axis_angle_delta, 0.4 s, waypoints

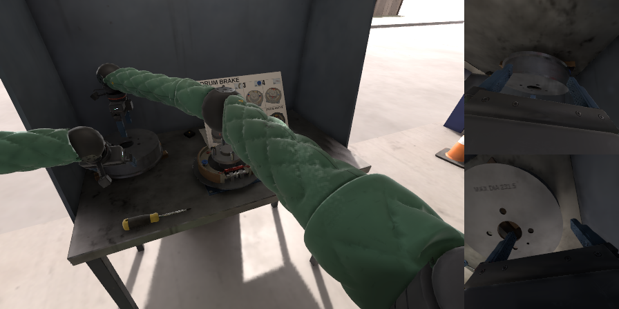R 1068 -48 940, 0 1 -100, 96 -29 -1, 110. L 838 22 926, 57 -18 -80, 29 96 0, 110. Base. Head -29 36. Camera 145 -40 1400, 70 -39 -59, -48 -88 1

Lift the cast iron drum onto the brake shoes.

right position: -0.2 -0.3 -0.6; rotation: -0.95 -0.22 -0.24 0.6
left position: 0.1 -0.3 -3.8; rotation: -0.02 -0.95 0.30 0.3
base: 0.0 0.0 0.0
head: 0.1 0.0
